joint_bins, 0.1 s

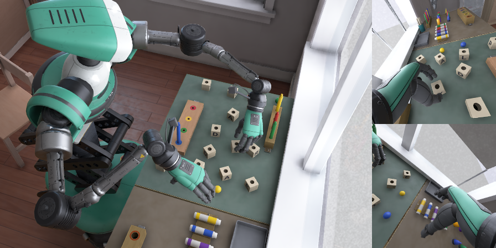R joints 81 63 -38 117 64 -92 40, 562 -267 175, 0 0 -100, 100 0 0, 96, tips 15 -12 123, 21 106 124, 4 106 125, -13 107 122, -28 104 102. L joints 107 22 -92 52 127 -69 -41, 647 34 48, -29 -11 -95, -35 94 0, 46, tips 15 -17 124, 23 -77 126, 6 -77 125, -10 -40 66, -22 -39 59. Torso joints 104. Base. Camera 708 -805 1157, -19 60 -78, 95 31 1

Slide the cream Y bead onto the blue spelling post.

128 128 128 128 128 128 128 255 128 128 128 128 128 128 128 128 128 128 128 128 128 128 128 126 128 128 129 127 129 127 121 128 128 128 128 128 128 128 128 128 128 128 128 128 128 128 128 128 128 128
